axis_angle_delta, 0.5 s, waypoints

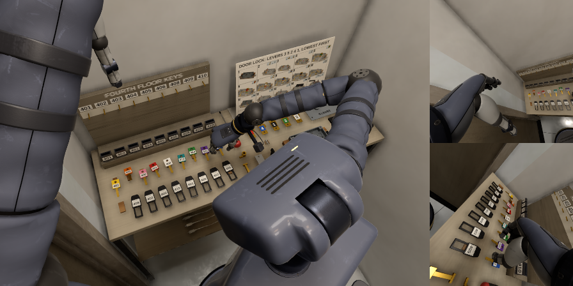R 431 -276 112, 12 -10 -99, 52 86 -3, 23, tips 15 21 125, 15 73 125, 6 44 74, -10 40 66, -21 39 60. L 412 49 762, 0 0 -100, -100 0 0, 96, tips 15 12 123, 21 -106 124, 4 -106 125, -13 -107 122, -28 -104 102. Base. Camera 53 176 1061, 37 -40 -84, -73 -69 1

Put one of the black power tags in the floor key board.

right position: -3.9 -1.5 -5.7; rotation: 0.48 0.82 0.31 25.5; thumb: 0.1 0.0 0.0; index: 0.0 0.0 0.0; middle: 0.0 0.0 0.0; ring: 0.0 0.0 0.0; little: 0.1 0.1 0.0
left position: 0.1 -0.1 0.0
base: 0.0 0.0 0.0
